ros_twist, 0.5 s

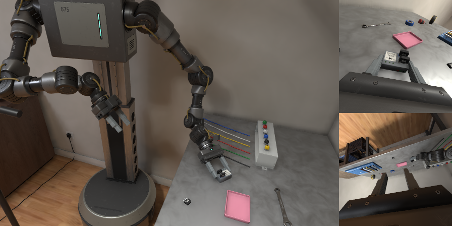R 338 221 243, 21 69 -69, -96 29 0, 45. L 289 642 20, 73 55 -40, 61 -80 0, 65. Camera 1018 501 727, -85 -12 -51, -16 99 3

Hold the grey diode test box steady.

right_twist: {linear: {x: 0.000, y: 0.000, z: 0.000}, angular: {x: 0.00, y: 0.00, z: 0.00}}
right_gripper: {position: 0.045}
left_twist: {linear: {x: 0.001, y: 0.001, z: 0.002}, angular: {x: 0.00, y: -0.01, z: 0.00}}
left_gripper: {position: 0.079}
